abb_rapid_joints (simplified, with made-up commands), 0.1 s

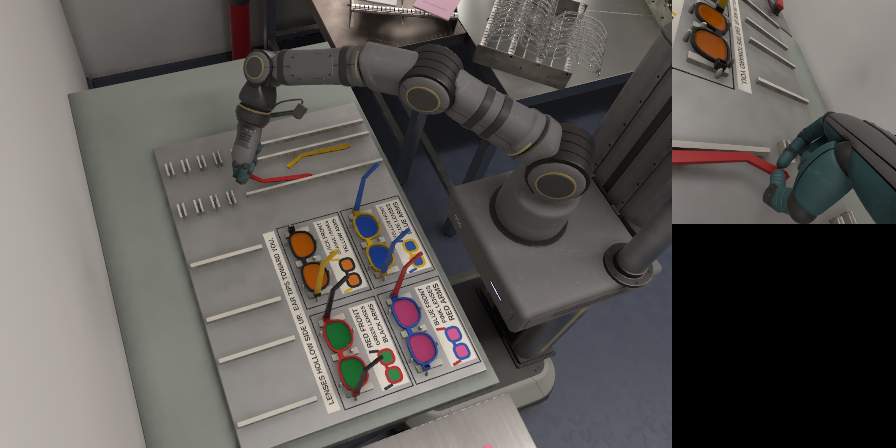R joints 39 62 -5 55 48 70 -109, 531 -265 39, 4 4 -100, 68 73 5, 1, tips 14 28 90, 16 45 92, 5 38 53. Torso joints 570. Base. Camera 715 460 1088, -25 -46 -85, -93 35 9
MoveAbsJ [39.4,62.5,-4.7,54.7,47.9,70.2,-108.7], v10, fine, tool0;
g_MoveTo 0.5;
Set_thumb [14.5,28.1,90.5];
Set_index [15.7,44.8,91.8];
Set_middle [5.4,37.6,53.3];
Set_torso [569.8];
Set_base [0.0,0.0,0.0];

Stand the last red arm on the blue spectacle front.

MoveAbsJ [39.4,61.5,-4.8,54.8,47.7,70.8,-108.0], v40, fine, tool0;
g_MoveTo 0.0;
Set_thumb [15.5,34.9,87.4];
Set_index [16.7,38.8,88.5];
Set_middle [5.4,37.7,53.2];
Set_base [-0.2,0.0,0.0];
